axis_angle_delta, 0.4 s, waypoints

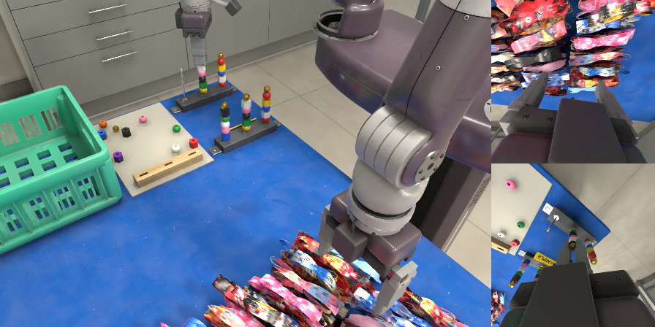R 265 -440 119, 0 0 -100, -64 -76 0, 13. L 373 179 107, 0 0 -100, 0 -100 0, 94. Base. Camera 650 329 566, -41 -61 -68, -83 56 0

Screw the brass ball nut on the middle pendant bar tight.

right position: 0.0 0.0 0.0; rotation: 0.00 -0.01 -1.00 50.7; gripper: 1.0
left position: 0.0 0.0 0.0; rotation: -0.67 -0.74 0.02 0.1
base: 0.0 0.0 0.0
